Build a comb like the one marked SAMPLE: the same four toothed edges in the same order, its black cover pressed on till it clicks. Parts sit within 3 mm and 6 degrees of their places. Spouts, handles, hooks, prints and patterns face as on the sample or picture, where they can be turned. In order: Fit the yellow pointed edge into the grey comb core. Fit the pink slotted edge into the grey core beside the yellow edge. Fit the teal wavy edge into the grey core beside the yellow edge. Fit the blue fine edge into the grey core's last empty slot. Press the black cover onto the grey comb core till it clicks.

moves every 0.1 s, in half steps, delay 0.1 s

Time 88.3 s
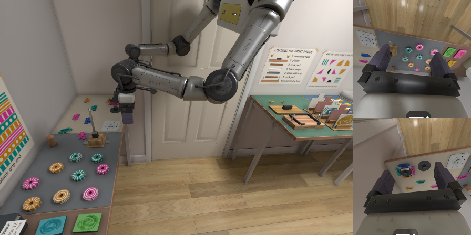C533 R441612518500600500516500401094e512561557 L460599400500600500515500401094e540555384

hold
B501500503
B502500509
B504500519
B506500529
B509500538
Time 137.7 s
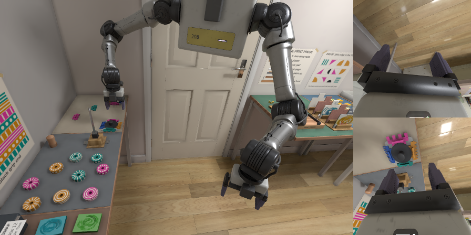C533 R427628458500600500599500511071e410545529 L560624331500600500593500464094e614580392

done
